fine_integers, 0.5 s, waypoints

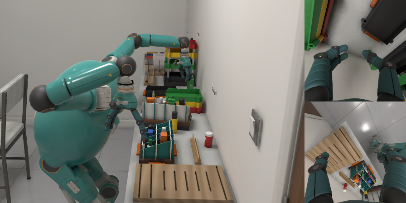R 226 -487 214, 0 0 -100, -87 49 0, 126, tips 0 -75 145, 12 74 146, -12 74 146. L 520 575 118, 10 17 -98, -48 87 10, 35, tips 0 26 145, 12 -25 146, -12 -26 146. Base. Camera 318 -1715 754, 0 94 -33, 100 1 2
22575,-48687,21434,-15848,27113,-53,12610,0,-7522,14524,1152,7425,14632,-1151,7422,14638,52025,57471,11821,-7392,29062,2149,3490,0,2648,14514,1151,-2547,14649,-1151,-2558,14639,0,0,0

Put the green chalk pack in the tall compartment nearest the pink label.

22571,-48626,21470,-15851,27119,-73,12610,0,-7545,14513,1152,7416,14639,-1151,7425,14618,51987,57465,11845,-7345,29070,2130,3459,0,2658,14512,1151,-2558,14643,-1152,-2568,14633,84,7109,15
